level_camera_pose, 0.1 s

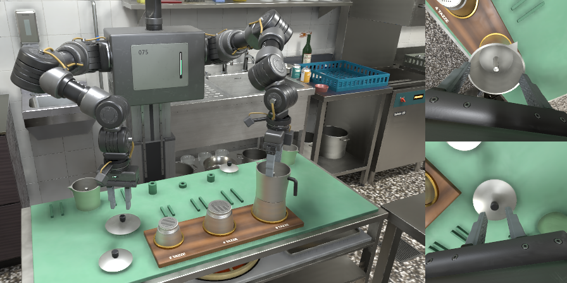R -253 637 939, 0 100 0, -100 0 4, 34. L 195 525 996, 0 100 0, 38 0 93, 91. Base. Camera 727, 1 41 91, 100 -3 0
R437659485500600500400500504034 L549631499500600500538500593091 B500500500

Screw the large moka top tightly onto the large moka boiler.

R437661484500600500400500504034 L549634499500600501540500592091
